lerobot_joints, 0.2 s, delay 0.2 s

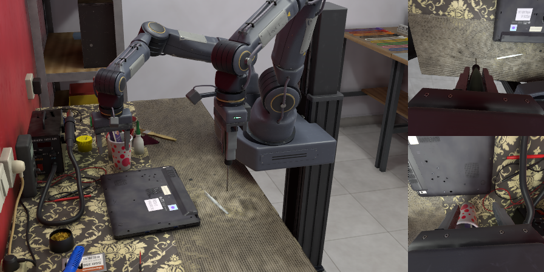R joints -16 80 45 53 -68 88 -36, 540 94 112, 1 -17 -99, 99 11 -1, 69. L joints -9 -1 -48 105 -18 64 -33, 291 474 253, 0 0 -100, 0 -100 0, 26. Torso joints 498. Base. Camera 588 1452 747, -22 -89 -41, -97 23 1
{"right_j1.pos": -16.3, "right_j2.pos": 79.7, "right_j3.pos": 45.0, "right_j4.pos": 53.4, "right_j5.pos": -68.1, "right_j6.pos": 88.2, "right_j7.pos": -36.2, "right_grip.pos": 63, "left_j1.pos": -8.9, "left_j2.pos": -1.1, "left_j3.pos": -48.2, "left_j4.pos": 105.0, "left_j5.pos": -18.2, "left_j6.pos": 63.5, "left_j7.pos": -32.9, "left_grip.pos": 24, "t1.pos": 497.5, "forward.pos": 0.0, "left.pos": 0.0, "turn_left.pos": 0.0}

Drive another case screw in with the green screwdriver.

{"right_j1.pos": -18.4, "right_j2.pos": 87.8, "right_j3.pos": 42.3, "right_j4.pos": 41.3, "right_j5.pos": -70.1, "right_j6.pos": 84.9, "right_j7.pos": -46.4, "right_grip.pos": 63, "left_j1.pos": -8.9, "left_j2.pos": -1.2, "left_j3.pos": -48.2, "left_j4.pos": 105.0, "left_j5.pos": -18.2, "left_j6.pos": 63.6, "left_j7.pos": -32.9, "left_grip.pos": 0, "t1.pos": 497.6, "forward.pos": -0.1, "left.pos": 0.0, "turn_left.pos": 0.0}
